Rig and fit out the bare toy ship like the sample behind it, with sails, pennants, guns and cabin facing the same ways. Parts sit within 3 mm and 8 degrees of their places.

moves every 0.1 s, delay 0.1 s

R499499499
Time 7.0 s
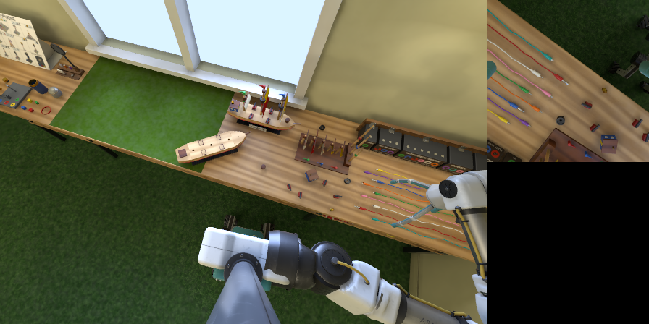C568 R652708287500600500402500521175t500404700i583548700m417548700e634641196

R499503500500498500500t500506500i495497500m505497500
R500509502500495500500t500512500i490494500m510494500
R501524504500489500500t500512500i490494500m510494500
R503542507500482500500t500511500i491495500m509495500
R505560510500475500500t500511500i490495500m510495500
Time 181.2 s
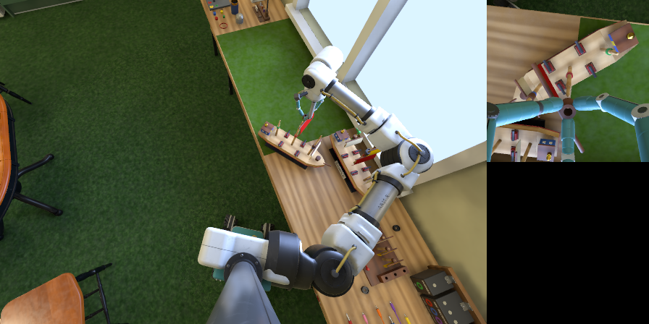C569 R566706384502600498509502600015t500487699i511507699m487508699e612644308

R499504498501498501500
R499509497501496501500
R499514497502495502500
R499515497502495502500
R498515498
R498516498
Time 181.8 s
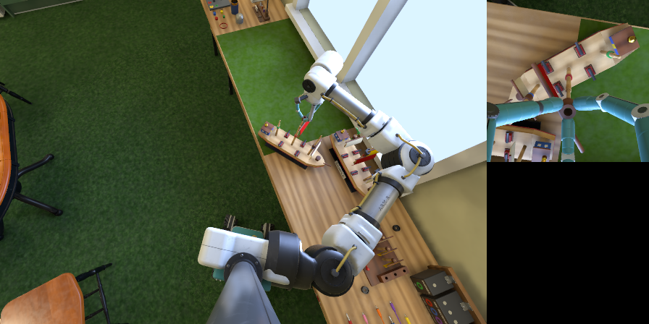C569 R566709384501600500504500600015t500487699i511507699m487508699e614646307

R498522499t500503499m505497498
R499528499
R499534499
R499536499
R499537499e501515499
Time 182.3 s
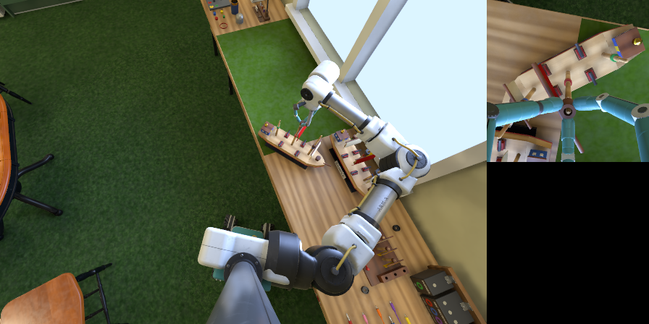C568 R565718384500600500503500600015t500487699i511507699m487508699e615652306

R499538499
R499538499
R498537499
R498533499
R498529499
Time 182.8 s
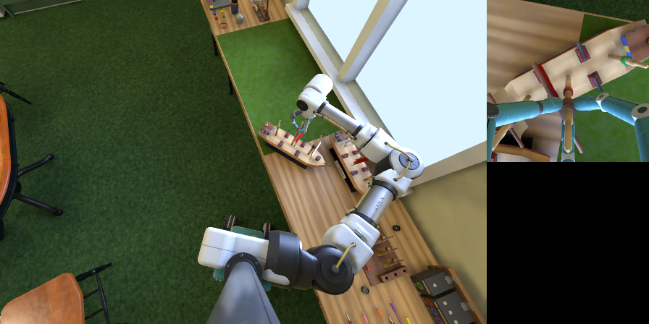C568 R566733384500600500503500600015t500487699i511507699m487508699e615658306

R499522499
R499515499
R499508499
hold
hold
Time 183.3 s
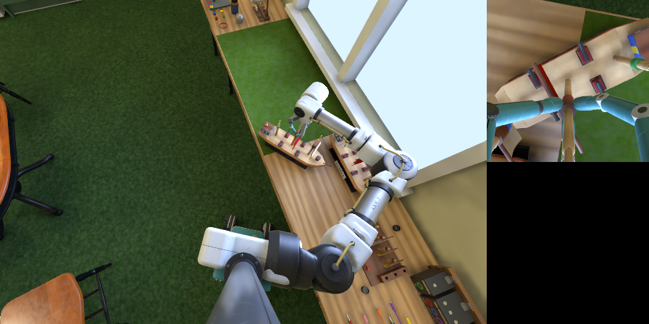C569 R565743384500600500503500600015t500487699i511507699m487508699e614662306

hold
Rt500502500i497498499m504498499
Rt500501500i499499500m501499500
Rt500499500i501500500m499500500
Rt500499500i501501500m499501500
Rt500498500i502501500m498501500
Rt500497500i502502500m498501500
Rt500494500i506504500m495503500
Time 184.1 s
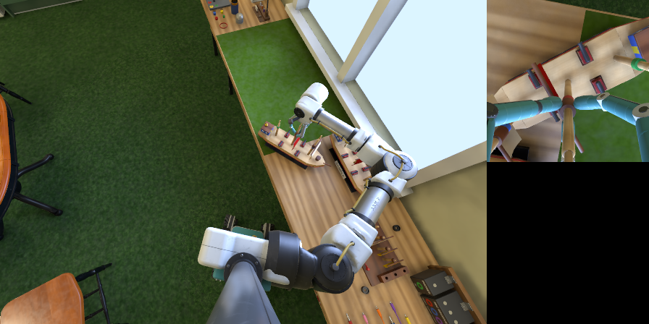C568 R565744384500600501503499600018t500485699i513507700m486509699e615663306

Rt500494500m496502500
Ri504502500
hold
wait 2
R499497499
R499489499
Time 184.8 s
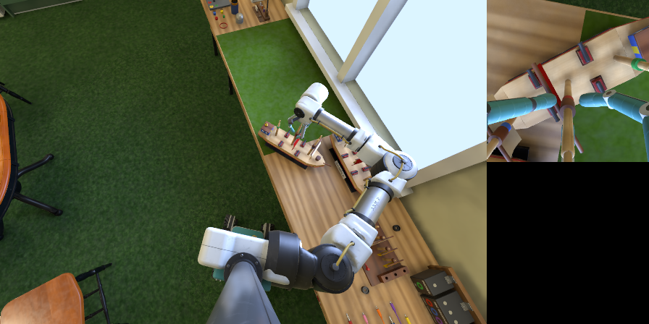C568 R565744384500600501503499600030t500478699i519511700m481511699e615663306

R499478499
R498458500
R498440500e502472500
R498427499e501465501
R500424498
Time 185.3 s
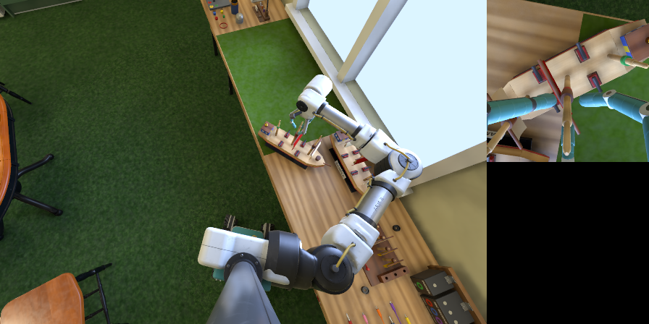C569 R565731384500600501503499600031t500478699i519511700m481511699e615659306

R506436492499501500500
R516452484499503500500
R532473470499505500500
R546490458500508500500e538496455
R556504449500509500500
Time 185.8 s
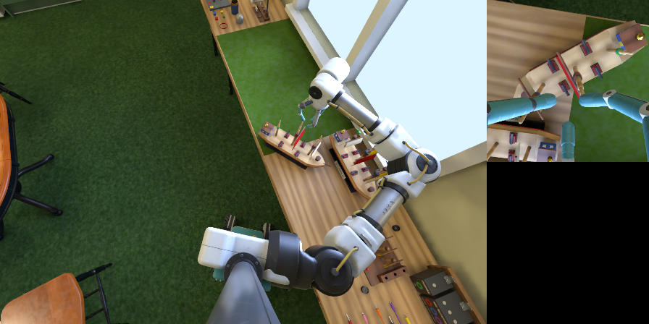C569 R572711378500600500506500600031t500478699i519511700m481511699e619648302

R560513445500510500500
R560518444499510500500
R559521445499510500500
R557523444499510500500
R556523444499510500500e525508430
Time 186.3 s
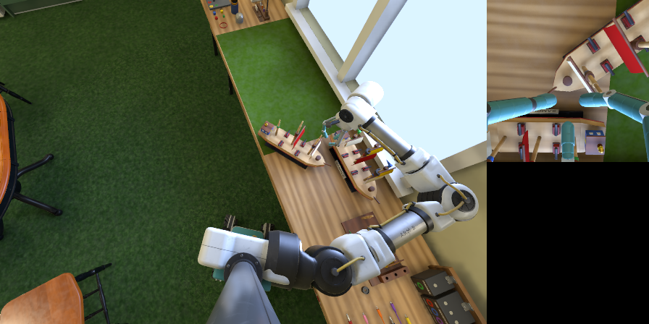C568 R595715358499600501520499598031t500478699i519511700m481511699e635649278

R555524442499510499500e521507427
R554524441500511499500e516504427
R552525438500511499500
R550524437500510500500
R548524435499510500500
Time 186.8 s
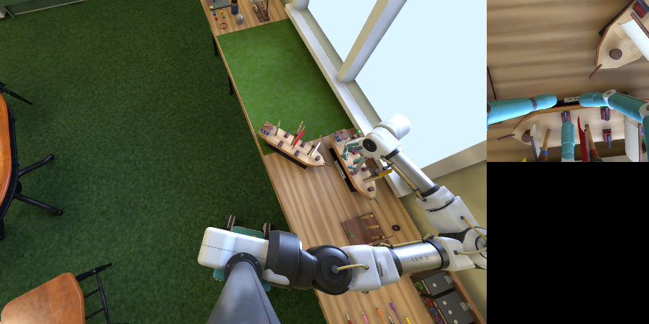C568 R618727335500600501534500594031t500478699i519511700m481511699e643653249

R546524434499510500500
R544524433499510500500
R542524431500510499500
R540524430500510499500e486493431
R538524429500510499500e483495434
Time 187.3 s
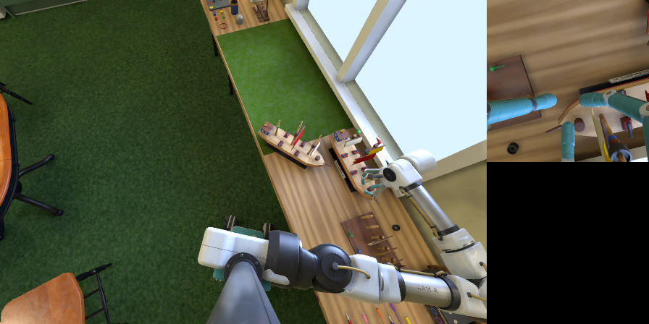C568 R636737309500600500546500589031t500478699i519511700m481511699e642653220

R537525428500510500500e479494439
R535526428500510500500
R535528428500510500500
R534530430500510499500
R532535434499509499500e481493466
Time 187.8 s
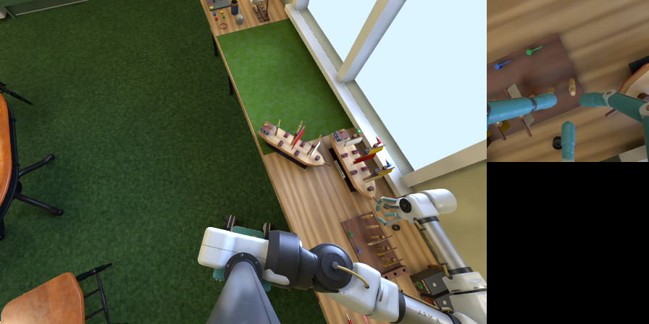C568 R652748281499600500558500581031t500478699i519511700m481511699e634649196

R529539440499508499500e485495474
R521537456499506500500e492499486
R513531472500504500500
R505520487
hold
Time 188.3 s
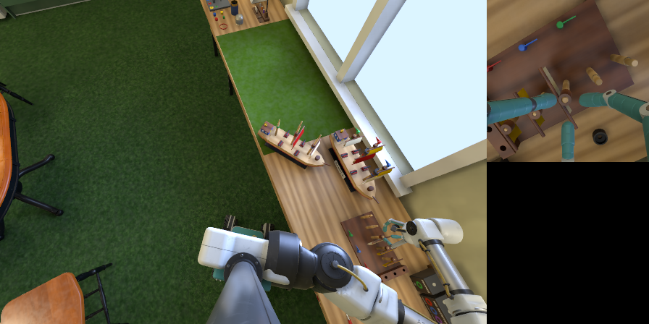C568 R661762262499600500566500575031t500478699i519511700m481511699e629648186

hold
hold
hold
R499499500
hold
R499499501
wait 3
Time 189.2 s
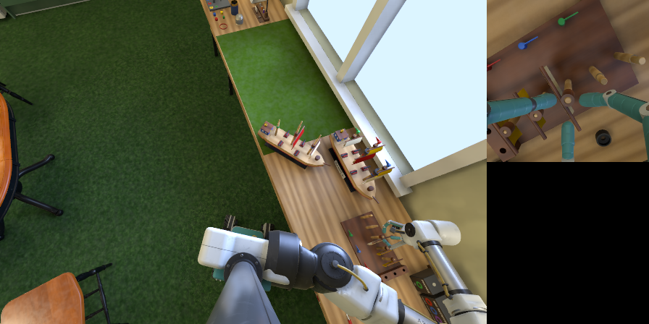C568 R662764262500600500566500575031t500478699i519511700m481511699e629648187

hold
R499506500
R498513500
R498520500
R498520500500501499500
R498515500
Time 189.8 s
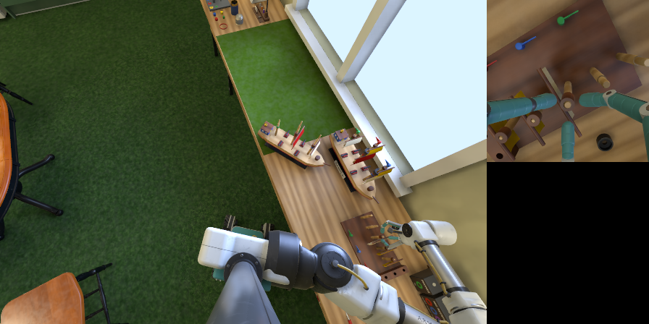C568 R662769261500600500566500575031t500478699i519511700m481511699e630648188

hold
R499502500
R499499500500500500500
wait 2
R499499500t500505500i495497500m503498501
hold
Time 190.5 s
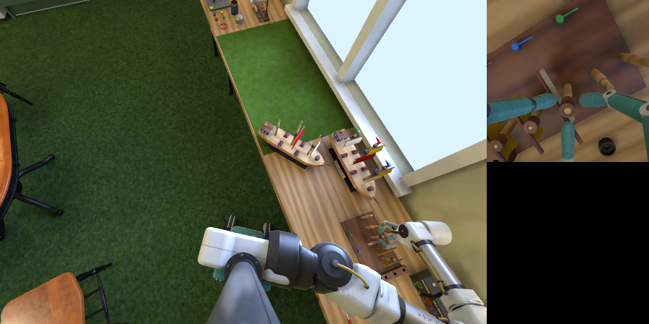C568 R661772262500600500566500575031t500478699i519511700m481511699e631648190

Rt500505500m504498500
Rt500504500i497498500m505497500
Rt500503499i496497498m505497498
Rt500505498i492495497m507496497
Ri494496498m505497498
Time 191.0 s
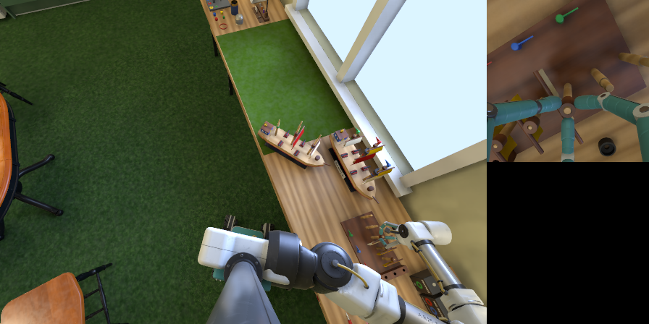C568 R662772262500600500566500575018t500485699i513508700m486508700e631648190

Rt500504499i495497499m503498499
hold
hold
R499489500m504498499
R499477500e495499492
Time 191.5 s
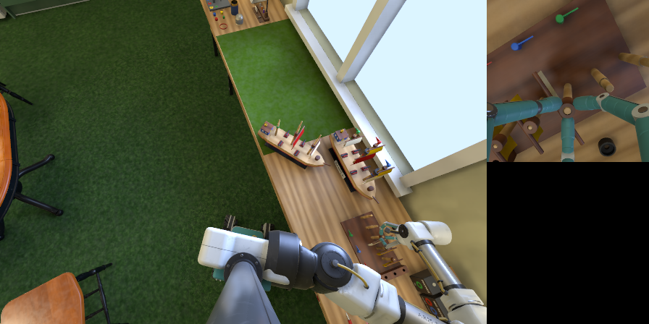C568 R662772262500600500566500575015t500486699i512507699m488507698e631648190

R497457502e490499484
R493440506500499500500t500504499
R485431516500498500500i494496498m504497499
R474432528500496500500t500505499
R463443542500495500500e507502511
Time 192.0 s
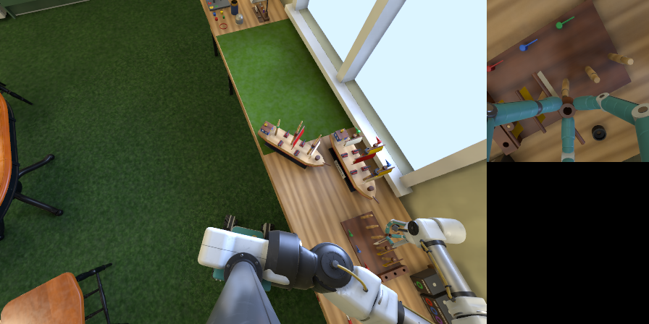C568 R660755263500600500566500575015t500486699i511507699m488507699e627646184

R455455553499493500500m505496498e516507524
R450465559499493500500
R448469561499492500500
R447470562500492501500
R446470562500492501500
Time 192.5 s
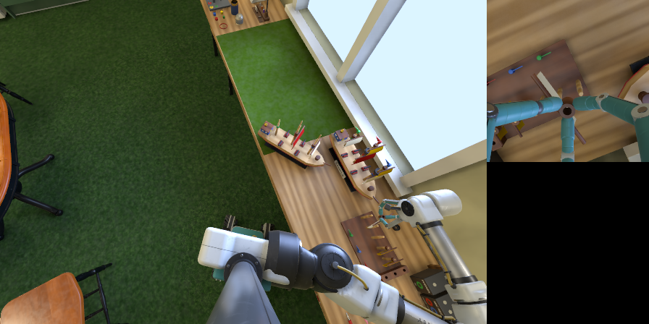C568 R644737283501600500559500581014t500486699i511507699m488507699e633648193

R446470562500492501500
R446471561500493500500
R446471561500493500500
R447471561500493500500
R446470561500492500500e509504577
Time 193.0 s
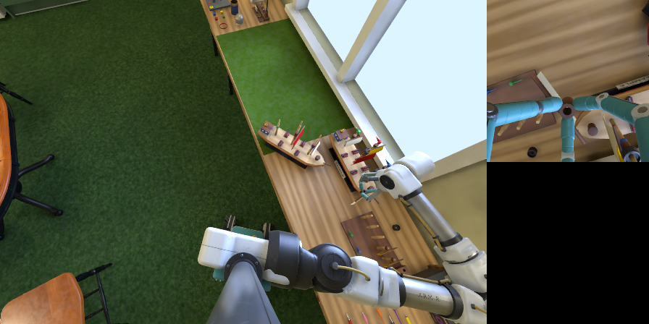C568 R625726305501600499551500586014t500486699i511507699m488507699e642651219

R446470561501492500500e503500579
R446470561501492500500e497496580
R446470560501492500500e491495580
R446470560500492500500e484492580
R446469560500493500500
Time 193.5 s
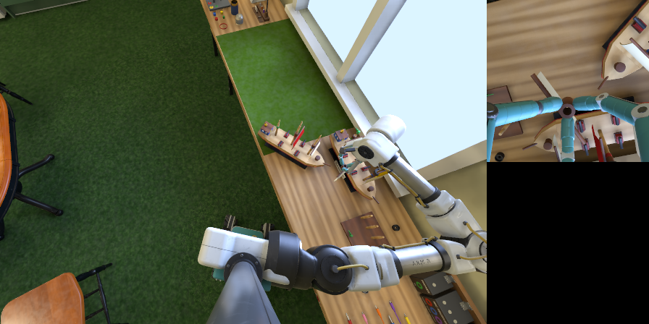C568 R602715332501600500541500591014t500486699i511507699m488507699e643652252

R446469561500493500500
R446470561501493500500
R446470560501492500500
R446470560501492500500e459485567
R446470560501492500500e455483563
